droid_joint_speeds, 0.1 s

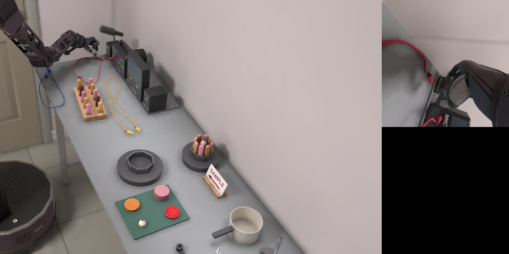R joints 24 4 -25 66 -28 -41 -11, 613 -136 51, 42 -61 -67, 82 57 0, 13, tips 14 21 90, 14 58 91, 5 37 63, -8 34 55, -18 32 50. Torso joints 833. Base. Camera -884 -1508 1295, 68 35 -64, 54 -84 11

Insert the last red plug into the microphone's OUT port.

[0.28, -0.23, 0.12, -1.05, -0.70, 0.61, 0.65, 0.88, 0.000, 0.000, 0.000, 0.001, -0.010, -0.001, 0.000, 0.000, 0.000, 0.000, 0.000, 0.000, 0.000, 0.000, 0.000, 0.000, 0.000, 0.000, 0.00]
